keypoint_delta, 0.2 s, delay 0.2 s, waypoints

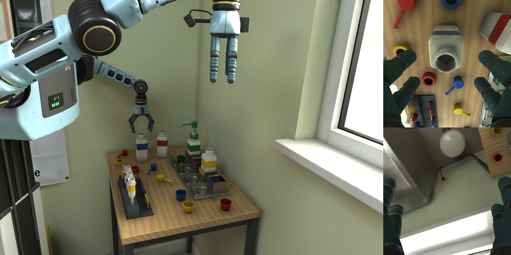R 73 81 670, 0 100 0, 7 0 100, 112, tips 19 -66 131, 19 66 131, -19 66 131, -19 -66 131. L -242 470 1403, 0 100 0, 95 0 30, 69, tips 19 43 131, 19 -42 131, -19 -43 131, -19 43 131. Base. Camera 642, 1 31 95, 100 -4 0

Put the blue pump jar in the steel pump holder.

R500501500501500500501500500 L500540500504500501496500499t500500500i500500500m500500500r500500500 B500500500
